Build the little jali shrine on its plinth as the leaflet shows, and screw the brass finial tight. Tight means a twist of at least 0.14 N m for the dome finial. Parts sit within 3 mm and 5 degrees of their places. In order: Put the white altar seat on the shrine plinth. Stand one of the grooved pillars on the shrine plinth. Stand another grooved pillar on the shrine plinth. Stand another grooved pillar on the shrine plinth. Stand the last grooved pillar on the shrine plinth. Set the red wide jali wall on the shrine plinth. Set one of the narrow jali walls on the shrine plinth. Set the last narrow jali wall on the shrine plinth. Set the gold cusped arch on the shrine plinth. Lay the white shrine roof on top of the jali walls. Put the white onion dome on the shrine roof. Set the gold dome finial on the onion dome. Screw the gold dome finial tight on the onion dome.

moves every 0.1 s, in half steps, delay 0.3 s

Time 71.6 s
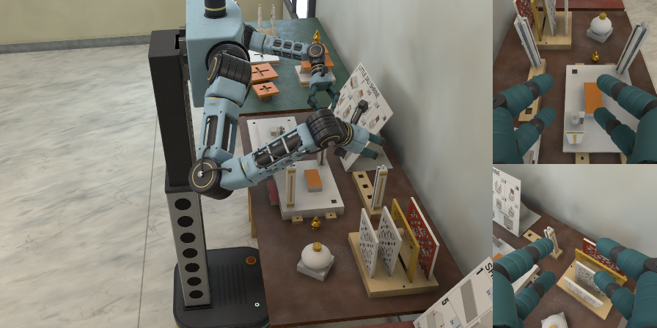C538 R572681502562557553565500424038t519473631i519527631m481527631r481473631e472688478 L565730626507555417400500492038t519527631i519473631m481473631r481527631e488691697

R514550547499514499500e479500505 L509472559500492500500
R522574568499520499500 L513458587501488501500
R531590582501524499500 L517450607501484501500
R541596586501526499500 L519444617501482501500
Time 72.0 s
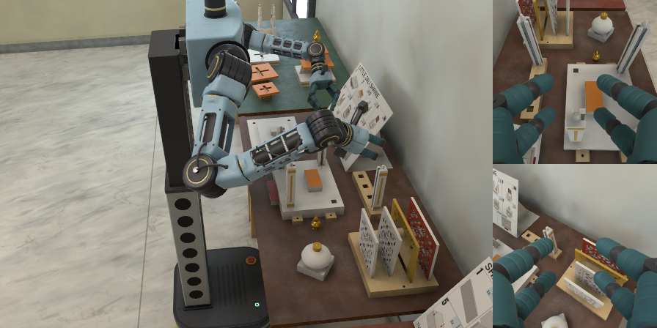C538 R573683504564557551563500422038t519473631i519527631m481527631r481473631e469684476 L565729629508555417400500490038t519527631i519473631m481473631r481527631e488691697

R543600587501526499500 L519444619501482499500
R537600590500526497500 L520442621501482499500
R526600596501526496500e520566561 L520442621500482500500
R516598601501526496500 L519442619501482501500
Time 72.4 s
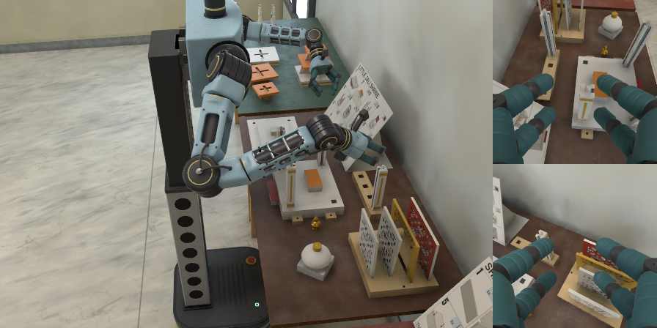C538 R580700517571557541550500414038t519473631i519527631m481527631r481474631e469687479 L569720648517556419402500480038t519527631i519473631m481473631r481527631e484683705

R514598604501526496500 L519442619501482501500
R519598604500528497500 L520442621503482500500
R525600604500528497500 L519442619503484500500
R529600602501528499500 L520444615501484501500
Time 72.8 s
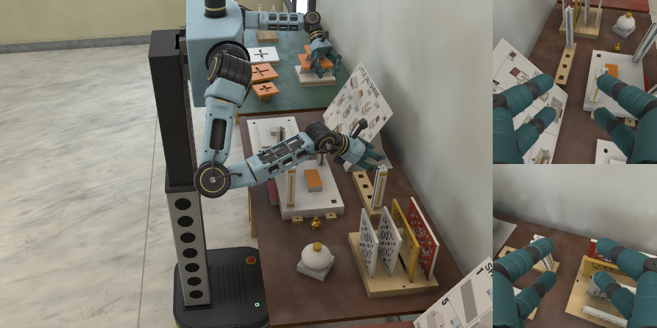C538 R585717532577556530537500407038t519473631i519527631m481527631r481474631e471699490 L572711668525556421405500470038t519527631i519473631m481473631r481527631e482676709

R531600600501526499500 L517448604501484501500
R530600598501526499500 L514458586500486500500
R527592592499522499500e516516646 L509468559
R521574578499518499500e519506617 L504480531501494499500
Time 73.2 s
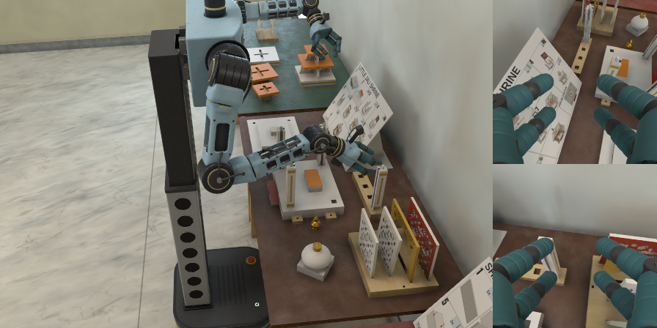C538 R590733548582555518522500402038t519473631i519527631m481527631r481474631e472711515 L576702687531557424408500461038t519527631i519473631m481473631r481527631e484671711

R513554557500514500500e518500578 L501490511
R507530534
hold
hold
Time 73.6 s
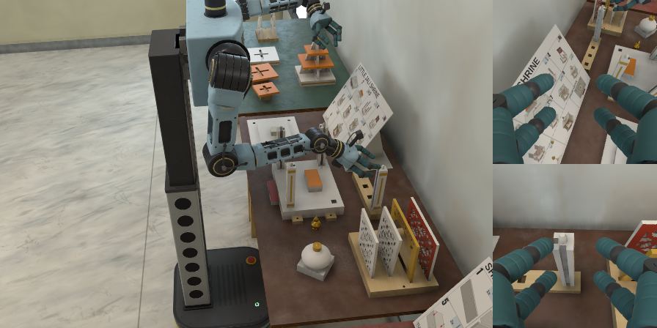C538 R594747561583555508510499401038t519473631i519527631m481527631r481474631e474713535 L577698696535557426409500457038t519527631i519473631m481473631r481527631e486670711

R499500499
hold
hold
hold
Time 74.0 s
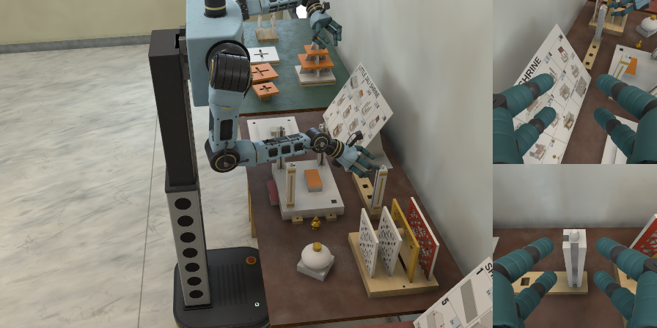C538 R594748563583555507509500400038t519473631i519527631m481527631r481474631e475712537 L577698696535557426410500457038t519527631i519473631m481473631r481527631e485670711

R498498496 L498498496
R498498493 L498496493
hold
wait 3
R511512502
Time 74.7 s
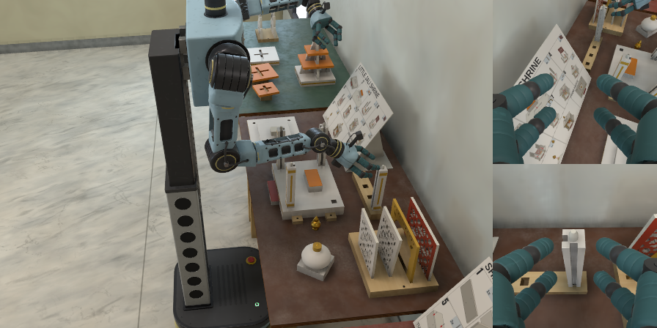C538 R594748562583555507509500400038t519473631i519527631m481527631r481474631e475712537 L578698695535557426410500457038t519527631i519473631m481473631r481527631e485670711

R526526504501500499500
R536536505
R540536504
R536534502
R531530501
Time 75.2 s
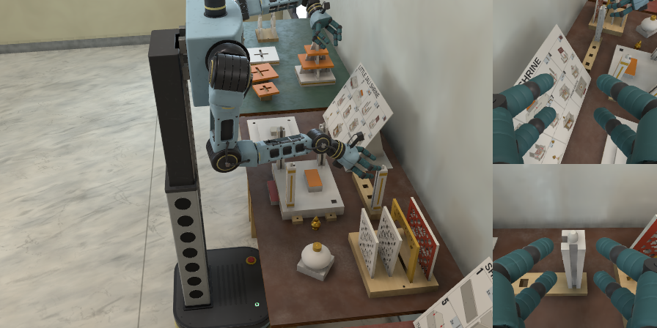C538 R597751563584554507509500400038t519473631i519527631m481527631r481474631e478713538 L577698695535557426410500457038t519527631i519473631m481473631r481527631e485670711

R521522500
R514512499
hold
hold
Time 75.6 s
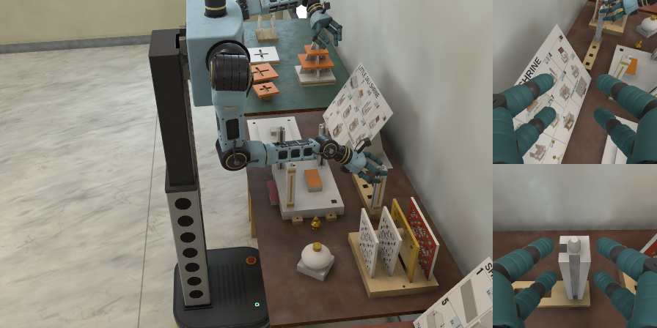C538 R603757563584554507509500400038t519473631i519527631m481527631r481474631e485713540 L578698695535557426410500457038t519527631i519473631m481473631r481527631e485670711

hold
Rt500505500i500495500m500496500r500506500
hold
Rt500505500m500496500r500506500
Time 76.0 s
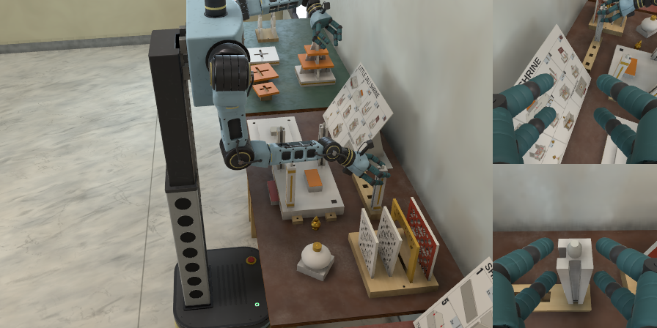C538 R604758564584554507509500400038t519473631i519527631m481527631r481474631e486713540 L578698695535557426410500457038t519527631i519473631m481473631r481527631e485670711

Rt500505499i500496500m500496500r500505499
Rt500504500i500496501m500496501r500503500
Ri500496500m500496500r500501500
Rt500503499i500494498m500495498r500507498
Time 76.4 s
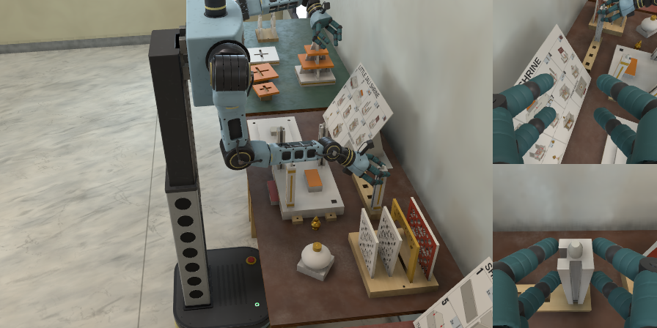C538 R605758564584554507509500400027t519479631i519522631m481523631r481479631e486713540 L578698695535557426410500457038t519527631i519473631m481473631r481527631e485670711

Rt500511496i500483494m500483494r500519493
Rt500517493i500476489m500476490r500527488
Rt500515494i500478491m500478491r500523490
Rt500513495i500479491m500479492r500521491
